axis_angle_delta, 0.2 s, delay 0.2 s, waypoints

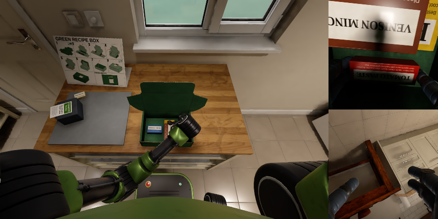R -128 -236 705, -76 -35 -55, 17 -92 36, 79, tips 0 -49 145, 12 48 146, -12 47 147. L 397 -101 843, 0 1 -100, 100 -2 0, 95, tips 0 57 145, 12 -55 147, -12 -55 147. Base. Head 0 60. Camera 97 -1 1597, 50 0 -87, 0 -100 0

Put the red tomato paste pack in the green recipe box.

right position: 0.0 0.0 0.0; rotation: 0.18 -0.98 0.05 0.9; gripper: 7.9; thumb: 0.0 0.0 0.0; index: 0.0 0.0 0.1; middle: 0.0 -0.1 0.0
left position: 0.0 0.0 0.1; gripper: 11.1; thumb: 0.0 0.8 0.0; index: 0.0 -0.7 0.0; middle: 0.0 -0.8 0.0
base: 0.0 0.0 0.0
head: -0.1 0.0
